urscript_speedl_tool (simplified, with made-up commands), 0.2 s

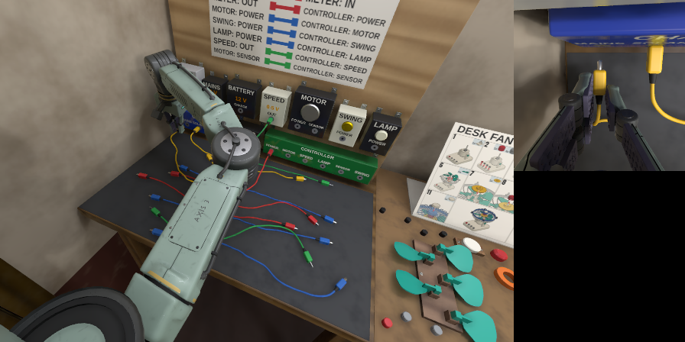R -246 464 711, -4 96 29, 92 15 -37, 12. Base. Camera 523, 5 68 73, 100 -8 0

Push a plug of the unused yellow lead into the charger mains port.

speedl(in_tool([0.024, 0.006, 0.011, 0.00, 0.00, 0.00]), a=5)
rq_move(255)
set_base([0.000, 0.000, 0.00])
